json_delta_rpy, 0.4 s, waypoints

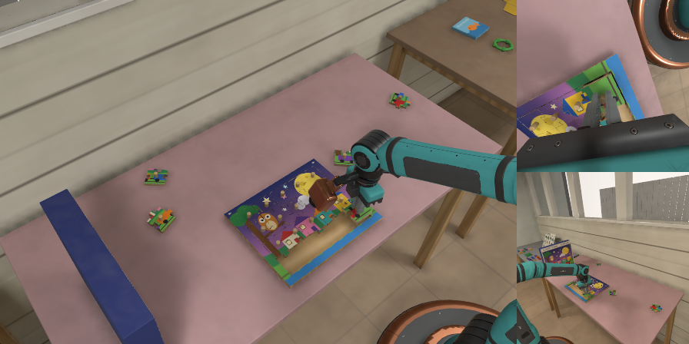R 506 107 49, 0 0 -100, -99 11 0, 10. Camera -29 746 1099, 56 -33 -76, -51 -86 0

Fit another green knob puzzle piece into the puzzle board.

{"arm": {"position": {"x": -1.0, "y": 0.5, "z": -7.2}, "rotation": {"roll": 0.0, "pitch": 0.1, "yaw": 0.1}, "grip": 0.00}}
